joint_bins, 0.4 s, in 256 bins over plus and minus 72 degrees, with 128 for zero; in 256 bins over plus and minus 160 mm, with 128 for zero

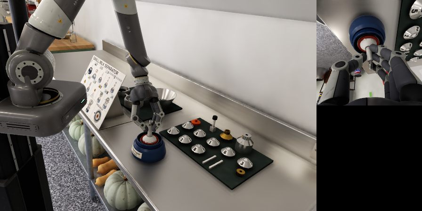R joints -25 27 20 134 -70 46 60, 408 168 130, 25 -33 -91, 91 40 11, 13, tips 0 -18 175, 30 9 176, 0 18 178, -30 10 176. Torso joints 915. Base. Camera 489 -637 620, -6 90 -44, 99 9 6

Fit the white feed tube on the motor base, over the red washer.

128 127 128 128 129 129 127 36 128 121 129 128 132 128 128 136 130 128 133 128 128 128 128 128
